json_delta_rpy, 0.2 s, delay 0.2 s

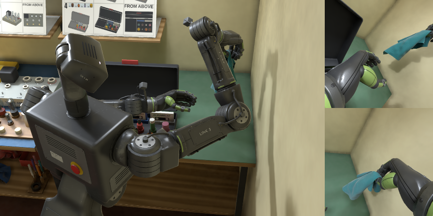R 583 -198 1191, 23 -7 -97, 92 -30 24, 0, tips 17 46 122, 22 58 125, 5 55 125, -13 52 122, -27 53 109. L 489 -92 985, 20 -97 -13, -98 -20 1, 56, tips 15 -12 124, 21 -83 125, 4 -82 125, -13 -83 122, -27 -85 109. Base. Camera -543 -721 1953, 62 46 -63, 57 -82 -4

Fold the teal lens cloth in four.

{}
